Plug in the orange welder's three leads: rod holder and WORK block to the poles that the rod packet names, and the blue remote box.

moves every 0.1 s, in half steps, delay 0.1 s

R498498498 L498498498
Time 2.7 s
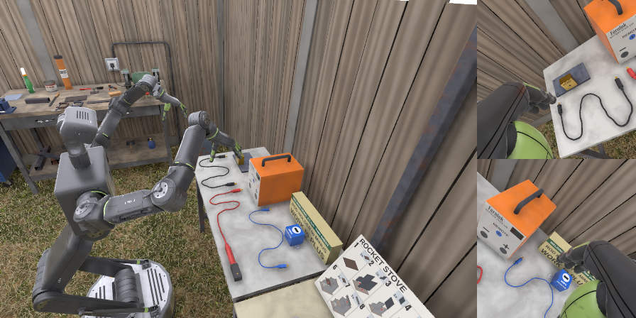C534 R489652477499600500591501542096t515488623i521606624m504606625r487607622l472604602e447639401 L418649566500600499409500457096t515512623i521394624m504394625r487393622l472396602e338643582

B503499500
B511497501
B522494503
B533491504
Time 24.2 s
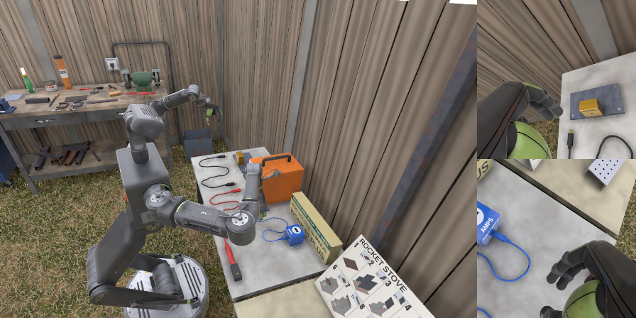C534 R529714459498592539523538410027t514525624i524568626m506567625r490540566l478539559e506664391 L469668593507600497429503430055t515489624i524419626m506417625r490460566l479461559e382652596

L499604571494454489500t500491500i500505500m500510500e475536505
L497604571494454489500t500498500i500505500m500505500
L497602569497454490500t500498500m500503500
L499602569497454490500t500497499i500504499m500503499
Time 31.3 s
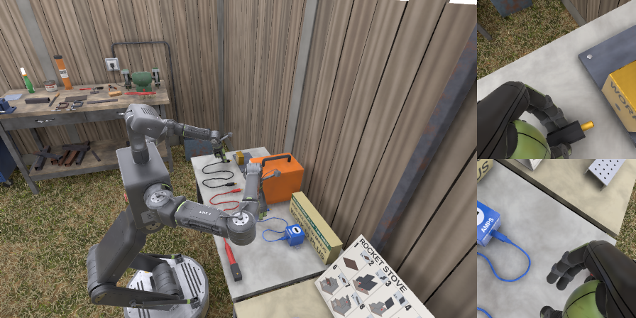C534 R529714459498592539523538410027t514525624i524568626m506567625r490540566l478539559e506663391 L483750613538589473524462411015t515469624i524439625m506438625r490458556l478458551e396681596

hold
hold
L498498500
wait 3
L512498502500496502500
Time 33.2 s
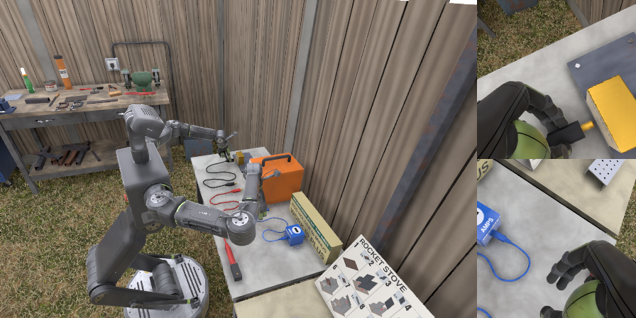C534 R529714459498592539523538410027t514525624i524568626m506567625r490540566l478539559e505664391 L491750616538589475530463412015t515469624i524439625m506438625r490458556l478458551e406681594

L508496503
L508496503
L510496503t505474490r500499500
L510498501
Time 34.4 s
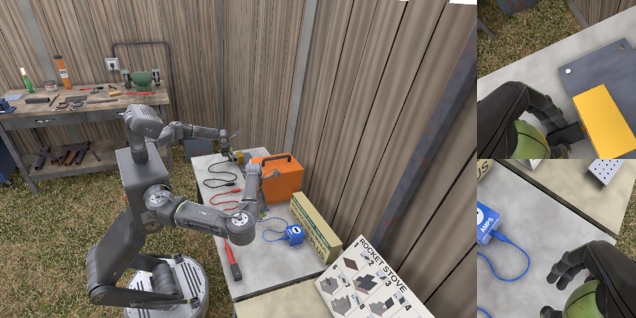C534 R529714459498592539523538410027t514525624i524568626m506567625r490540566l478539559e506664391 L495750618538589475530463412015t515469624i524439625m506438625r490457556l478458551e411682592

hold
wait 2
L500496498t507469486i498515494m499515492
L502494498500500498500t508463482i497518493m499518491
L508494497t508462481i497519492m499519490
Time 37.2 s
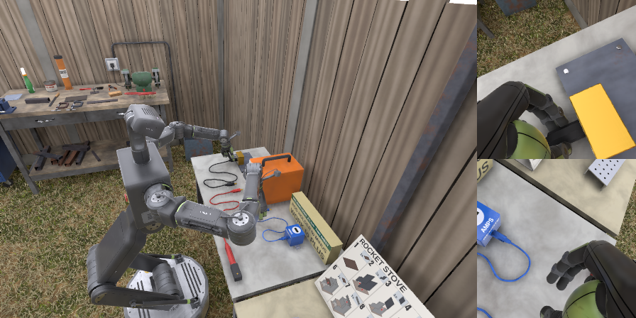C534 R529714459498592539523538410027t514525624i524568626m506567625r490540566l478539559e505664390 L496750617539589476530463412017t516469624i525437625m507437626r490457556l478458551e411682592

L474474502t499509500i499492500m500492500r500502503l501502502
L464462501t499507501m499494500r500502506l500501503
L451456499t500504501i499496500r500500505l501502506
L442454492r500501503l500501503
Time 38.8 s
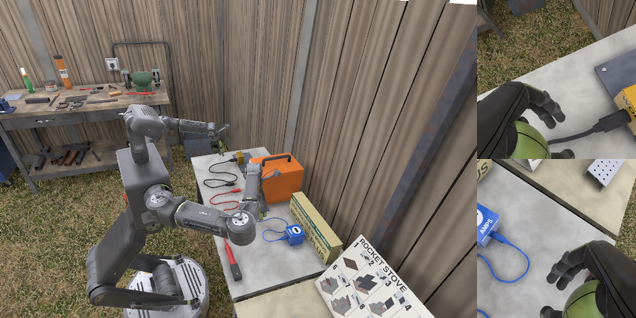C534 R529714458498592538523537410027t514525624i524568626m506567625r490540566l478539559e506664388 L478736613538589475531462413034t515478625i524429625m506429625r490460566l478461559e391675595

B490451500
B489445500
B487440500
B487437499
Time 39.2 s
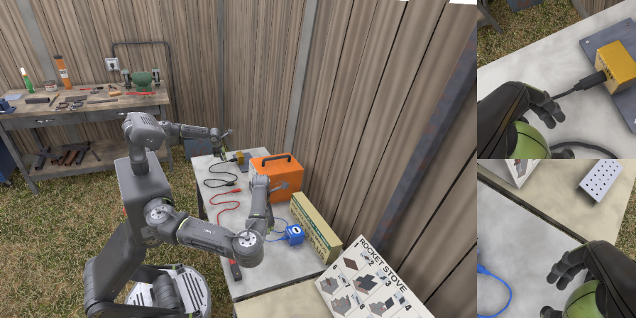C534 R535714436498592539523538410027t514525624i524568626m506567625r490540566l478539559e512664368 L484735592538589476530463412034t515478625i524429625m506429625r490460566l478461559e397675575

B487437499
B488439500
B488442500
B490449500
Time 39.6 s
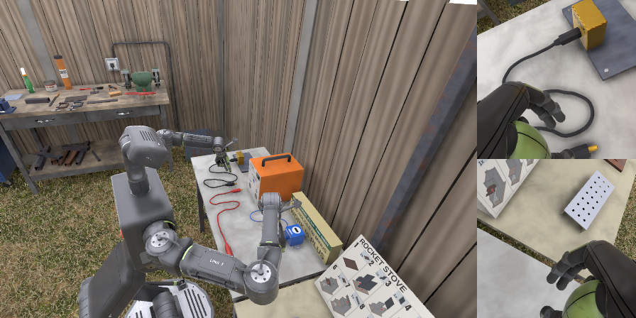C534 R543714410498592539523538410027t514525624i524568626m506567625r490540566l478539559e519664342 L492735566538589476530463412034t515478625i524429625m506429625r490460566l478461559e405675549

B491457500
B493467500
B496478500
B498491500
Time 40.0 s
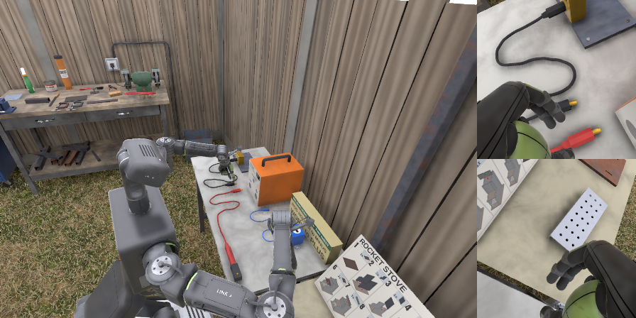C534 R548714391498592539523538411027t514525624i524568626m506567625r490540566l478539559e525664323 L498735546538589476530463412034t515478625i524429625m506429625r490460566l478461559e410675530

hold
hold
hold
hold
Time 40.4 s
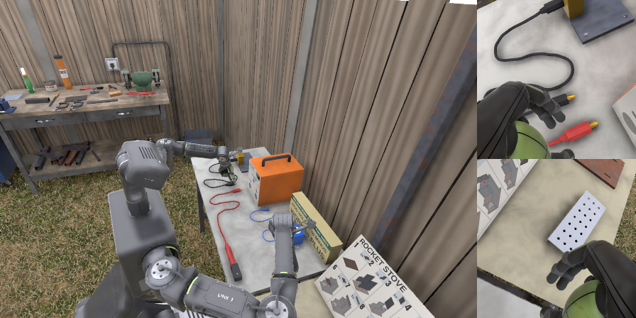C534 R548714390498592538523538410027t514525624i524568626m506567625r490540566l478539559e526664321 L498736545538589475531463412034t515478625i524429625m506429625r490460566l478461559e411675528

hold
hold
hold
hold
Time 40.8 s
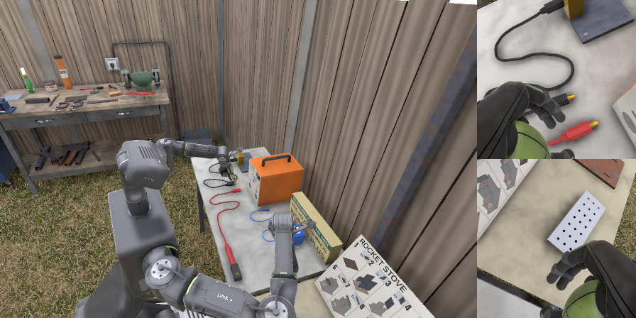C534 R549714389498592539523538410027t514525624i524568626m506567625r490540566l478539559e525664321 L498735544538589476530463412034t515478625i524429625m506429625r490460566l478461559e411675528

L495494497510500503500
L493492493523502507500
L492490487536502511500
L490492483544502512500
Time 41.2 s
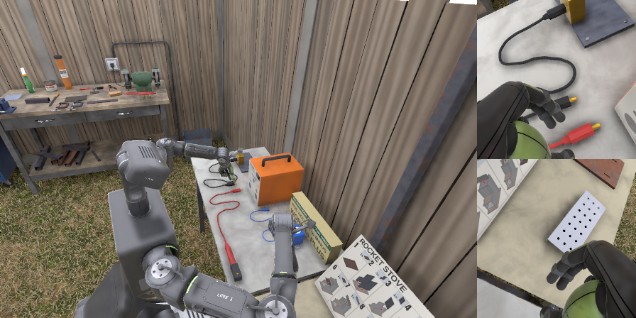C534 R548714389498592539523538410027t514525624i524568626m506567625r490540566l478539559e525664321 L497735544536592483531471409034t515478625i524429625m506429625r490460566l478461559e411675528

L492512485538502511500
L493536491527500506500
L495544495515500504500
L498536498
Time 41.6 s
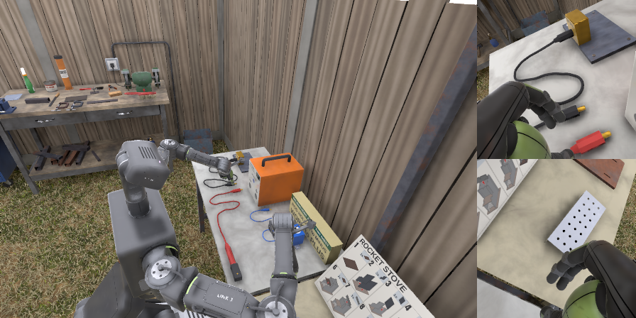C534 R549714389498592539523538410027t514525624i524568626m506567625r490540566l478539559e525664321 L495738543529596507531498405034t515478625i524429625m506429625r490460566l478461559e415676527

L498518500
hold
L498498498
hold
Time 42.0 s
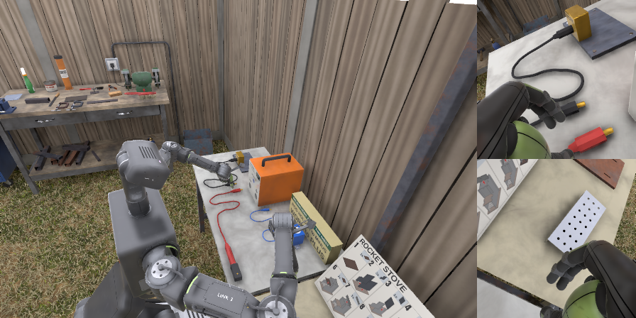C534 R549714389498592539523538410027t514525624i524568626m506567625r490540566l478539559e525664321 L495743543528596509531500405034t515478625i524429625m506429625r490460566l478461559e417679527

hold
hold
L510510503e516500496
L523524507e529508492
L531540508e539518489
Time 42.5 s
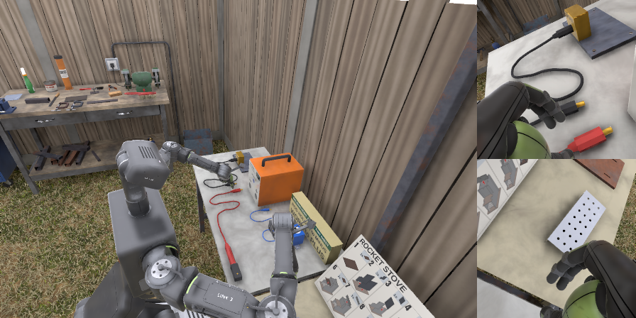C534 R548714389498592539523538410027t514525624i524568626m506567625r490540566l478539559e525663321 L496744543528596509531500405034t515478625i524429625m506429625r490460566l478461559e418679526

L529550508e535522489
L519544504
L506532501
L500516500
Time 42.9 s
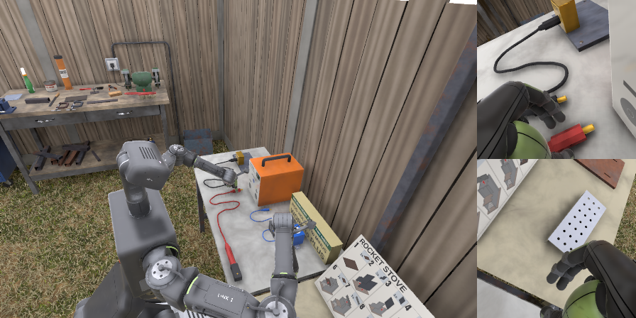C534 R549714389498592539523538410027t514525624i524568626m506567625r490540566l478539559e525664321 L502754545527596509531500405034t515478625i524429625m506429625r490460566l478461559e425683524

hold
L498498498
hold
Lt500495500i500505500m500505500
hold
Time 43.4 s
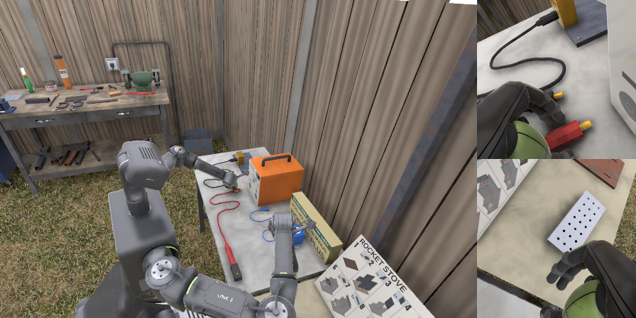C534 R549714389498592539523538410027t514525624i524568626m506567625r490540566l478539559e525664321 L502757545528596509531500405034t515478625i524429625m506429625r490460566l478461559e425684524

L496496499t500495500i500505500m500505500
Lt500495500i500505500m500505500
Lt500495500i500505500m500505500
Lt500496500i500505500m500505500
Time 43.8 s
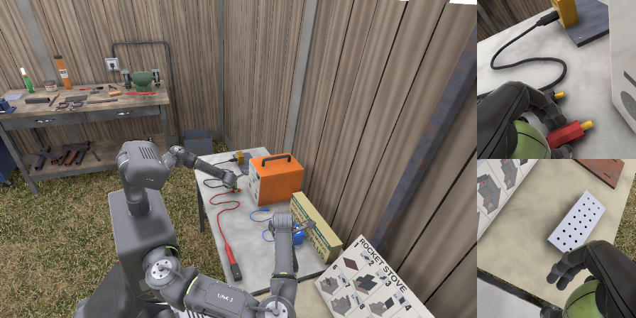C534 R549714389498592539523538410027t514525624i524568626m506567625r490540566l478539559e525664321 L502756545528596509531500405022t515472625i524435625m506435626r490460566l478461559e425684524

Lt500499499i500501499m500501499
Lt501488496i499505498m500505497r500500499l501499499
Lt502478492i498510496m500510495r500500497l501499497
Lt503472489i498514495m499513494
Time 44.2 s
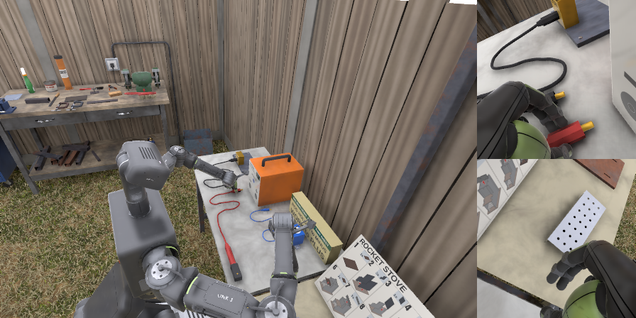C534 R549714389498592539523538410027t514525624i524568626m506567625r490540566l478539559e525664321 L502756545528596509531500405018t515470624i524437625m506437625r490460566l479461559e425684524

L498496498r500500497l501500497
L500482500r500500497l500500498
L498464500498500498500t503475490m500513494l500500498
L490452497490500497500r500500497l500500498
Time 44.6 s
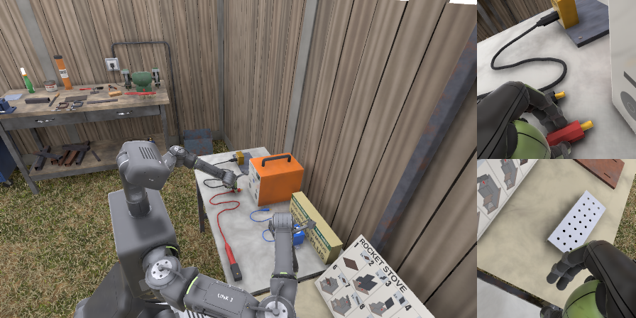C534 R549714389498592539523538410027t514525624i524568626m506567625r490540566l478539559e525664321 L502755545528596509531500405015t515468624i524437625m506437625r490460562l479460555e425683524

L477450493479500495500
L464466485464500489500r500499497l500499498
L461486479454502486500e431486513
L484498484460502487500e458494506
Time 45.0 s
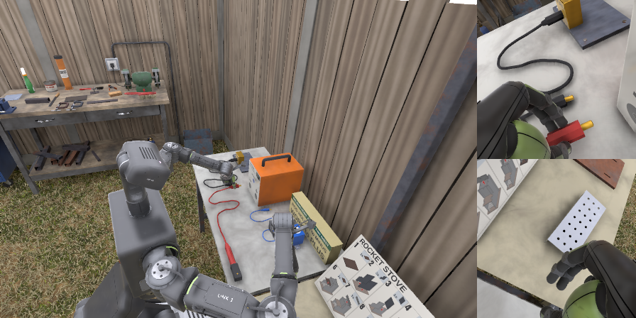C534 R549714389498592539523538410027t514525624i524568626m506567625r490540566l478539559e525664321 L498747542532594495530484406015t515468624i524437625m507437625r491460559l479460553e416680527

L515500490472500490500r499499499l500499499e500500500
L528504498485500496500
L529502502
L516498502r500499499l500499499
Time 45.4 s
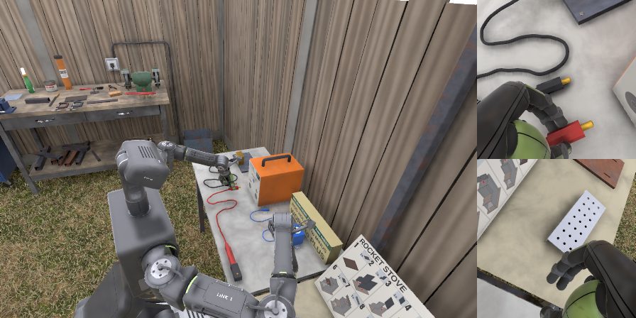C534 R548714389498592538523538410027t514525624i524568626m506567625r490540566l478539559e525664321 L499747540539588474528462412015t515468624i524438625m507437625r490459557l478459552e412679527

L504498499
hold
hold
L513496504
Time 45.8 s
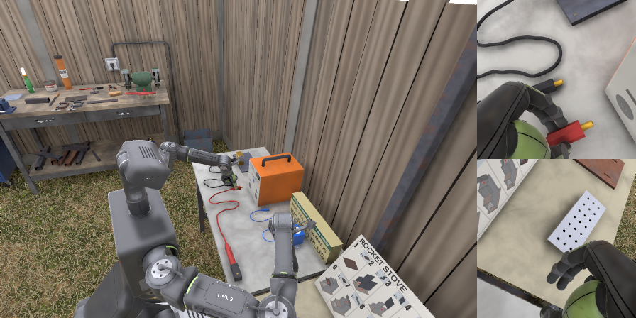C534 R548714389498592539523538410027t514525624i524568626m506567625r490540566l478539559e525664321 L501747540539588474528462412015t515468624i524438625m507437625r490458556l478458551e414679527

L530496510502498498500
L536496509502496498500
L529496508
L521494505
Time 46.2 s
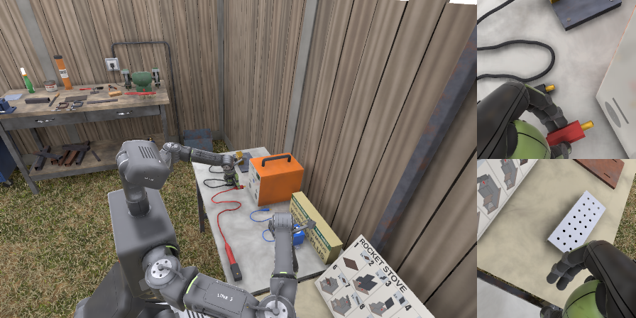C534 R549714389498592539523538410027t514525624i524568626m506567625r490540566l478539559e525664321 L506747542540588475529462412015t515468624i524438625m507437625r490458556l478458551e419680526

L515494504
L508496503
hold
hold
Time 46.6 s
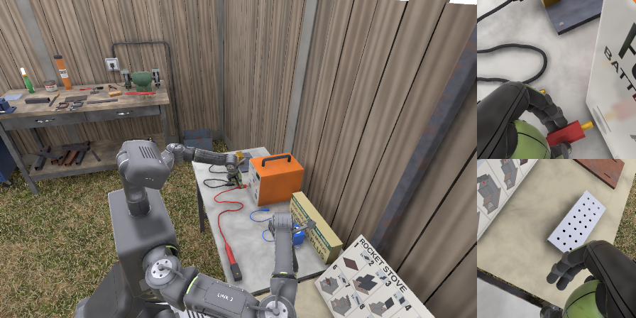C534 R548714389498592539523538410027t514525624i524568626m506567625r490540566l478539559e525664321 L510747543540588475529462412015t515468624i524438625m507437625r490458556l478458551e423680525

hold
L500496498
L504496499
L510496501
L510498503
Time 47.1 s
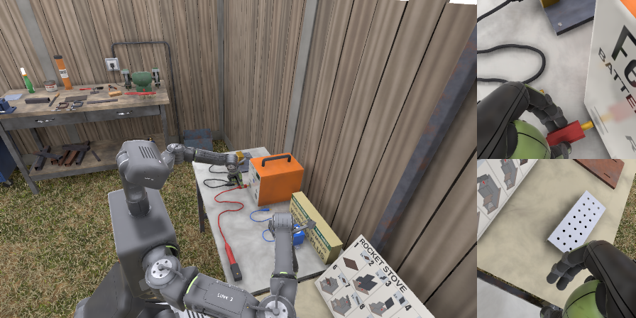C534 R548714389498592539523538410027t514525624i524568626m506567625r490540566l478539559e525664321 L511747544540588475529462412015t515468624i524438625m507437625r490458556l478458551e423680525

L510498503
L508496501
L510496501
L510496503
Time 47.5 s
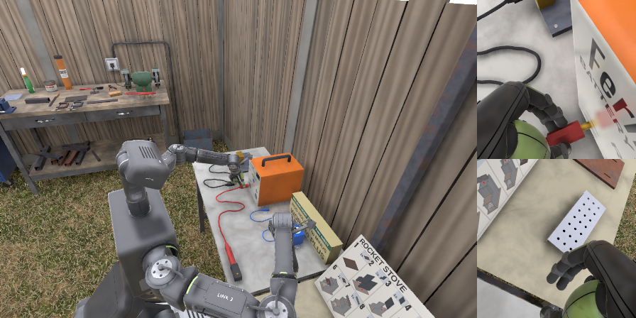C534 R549714389498592539523538410027t514525624i524568626m506567625r490540566l478539559e525664321 L513747544540588475529462412015t515468624i524438625m507437625r490458556l478458551e426681524

L512496502
L516496502
L498498498500500500500
L493496495
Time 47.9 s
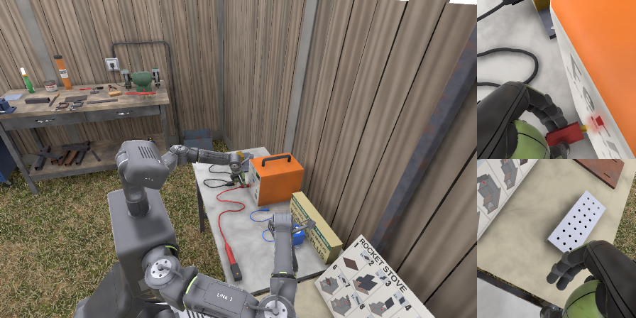C534 R548714389498592539523538410027t514525624i524568626m506567625r490540566l478539559e525664321 L515747545539589475530462412015t513468623i524438625m506437625r490458556l478458551e428681523

hold
hold
hold
hold
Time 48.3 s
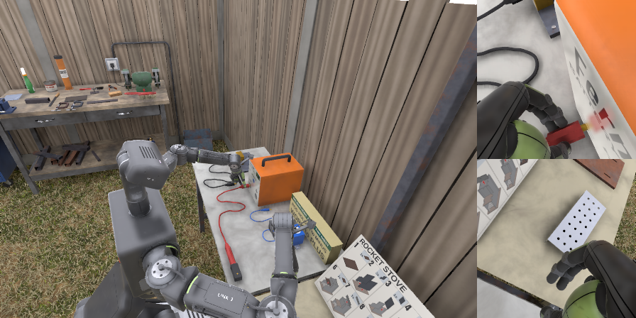C534 R549714389498592539523538410027t514525624i524568626m506567625r490540566l478539559e525664321 L514747545540588475529462412015t515468624i524438625m507437625r490458556l478458551e427681524

L499496496500500498500
L503496495t506466484i497518493m499518491r500499500
L510494497t506464482i497519493m498520491
L516494496500502498500t506462481i497520492m498521490
L519494493
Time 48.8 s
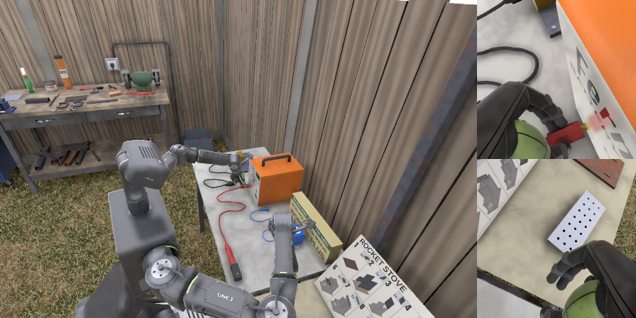C534 R548714389498592539523538410027t514525624i524568626m506567625r490540566l478539559e525664321 L515747545540588476530462412015t515467624i524438625m506437625r490457556l478458551e428681523

L521496493
L525494493499502496500
L527492492
L525492491
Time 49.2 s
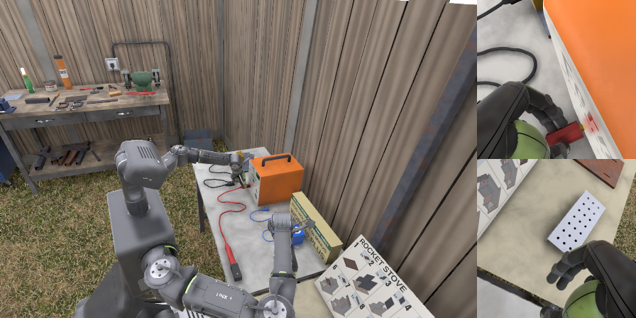C534 R548714389498592539523538410027t514525624i524568626m506567625r490540566l478539559e525664321 L516747545540588475530462412014t514467623i524438625m505437625r490457556l478458551e429682523

hold
hold
L511494490
L503494494500502498500
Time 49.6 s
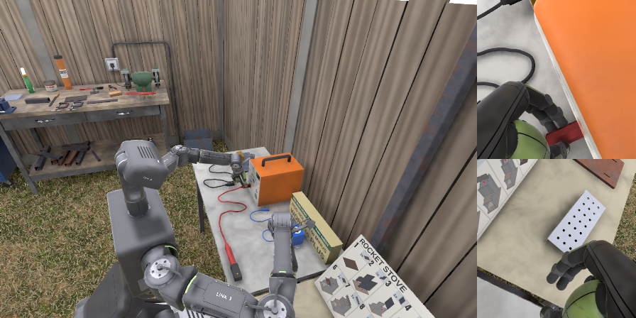C534 R548714389498592539523538410027t514525624i524568626m506567625r490540566l478539559e525664321 L516747545540588476530462412014t514467623i524438625m505437626r490457556l478458551e430682522

L497496496
L494496497500500500500
Lt505463480m499520489
hold
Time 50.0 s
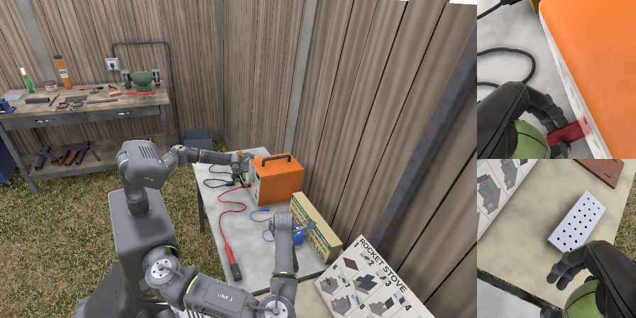C534 R549714389498592539523538410027t514525624i524568626m506567625r490540566l478539559e525664321 L516747545540588476530462412014t515467624i524438625m506437626r490457556l478458551e429682523

hold
hold
L494498497t504471487i497515495m504517492
L492496497t501490497i499505499m502505498
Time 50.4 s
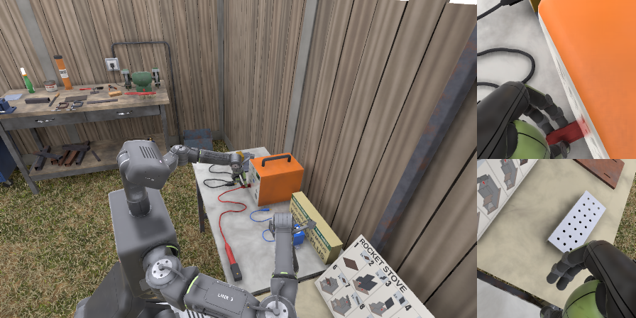C534 R549714389498592539523538410027t514525624i524568626m506567625r490540566l478539559e525664320 L516747545541588476529462412013t514467623i524438625m501438625r490457556l478458551e429681523

Lt500501500i500499500m499499500
L490494499t499503500i500497500m497497500
L480484501t499505500i500496500m498496500
L474472503t499510500i500491500m501492499r500501502l501502502
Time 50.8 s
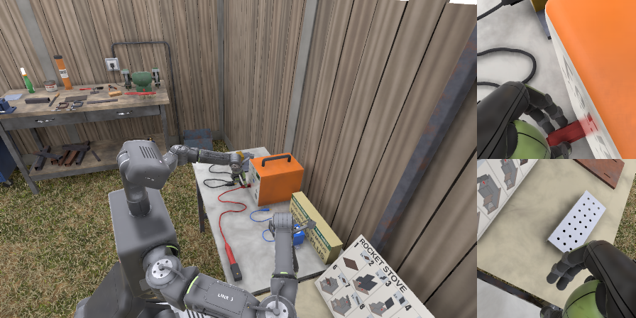C534 R549714389498592539523538410027t514525624i524568626m506567625r490540566l478539559e525664321 L515746545541588476529462412018t515469624i524436625m501435626r490457556l478458551e428681523

L472466504t500508500i500494500m504494499r500502506l501503504
L474470503i500497500m504497500r500501504l500502504
L482482502m503500500r500501503
Lt501500501m502501500r500500502l500500502
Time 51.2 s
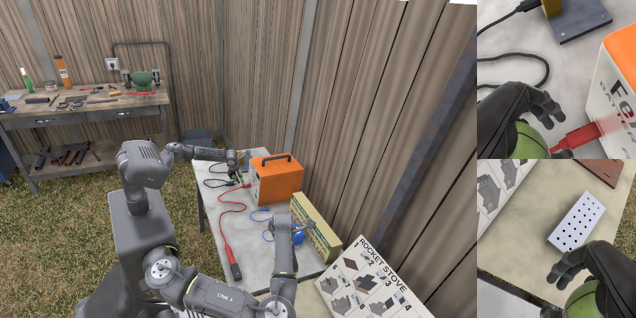C534 R548714389498592539523538410027t514525624i524568626m506567625r490540566l478539559e525664321 L510740546541588476530462412034t514477624i524429625m504428625r490459561l479460554e422679525

hold
Lr500500502l500500502
L498496498502502500500m501500500r500500502
L485492506506502501500r500500502l500500502
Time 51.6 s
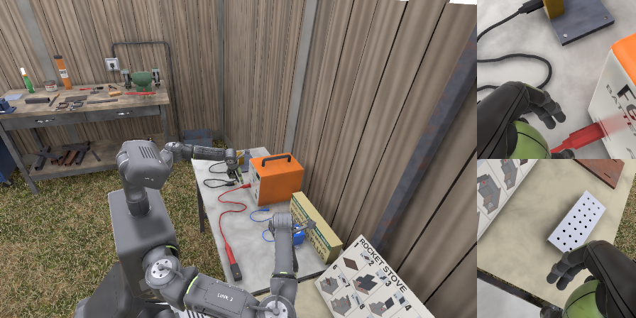C534 R549714389498592539523538410027t514525624i524568626m506567625r490540566l478539559e525664321 L509740546540588476530462412033t515478625i524429625m506429625r490459563l478460556e421679526

L470488514513504504500r500500502
L453484523521508507500
L438480531529510508500r500501501l501500501e453480510
L424476538536512509500r500501501
